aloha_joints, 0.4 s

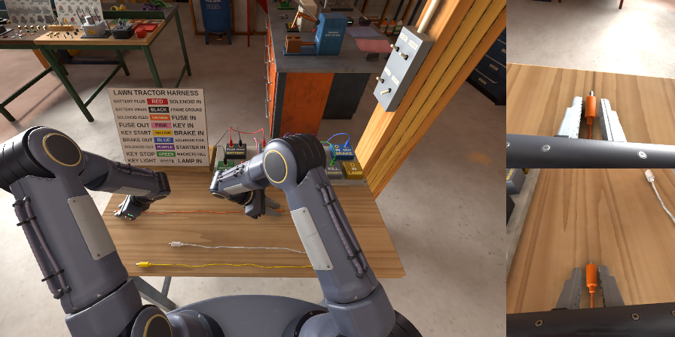R joints -33 71 -1 81 -52 86 -23, 452 -80 16, -1 -77 -64, -100 1 0, 22. L joints 16 46 2 104 -94 66 -32, 447 459 16, 0 77 -64, 100 0 0, 22. Torso joints 541. Base. Head 0 49. Camera 52 2 692, 66 0 -75, 0 -100 0
[0.287, 0.807, 0.030, 1.815, -1.632, 1.159, -0.554, 0.20, -0.578, 1.245, -0.014, 1.415, -0.903, 1.505, -0.398, 0.20, 0.541, 0.000, 0.000, 0.000, 0.001, 0.851]

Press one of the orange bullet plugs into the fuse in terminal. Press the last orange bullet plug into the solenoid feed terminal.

[0.288, 0.807, 0.031, 1.815, -1.632, 1.159, -0.555, 0.00, -0.577, 1.243, -0.013, 1.419, -0.902, 1.502, -0.398, 0.00, 0.541, 0.000, 0.000, 0.000, -0.001, 0.851]
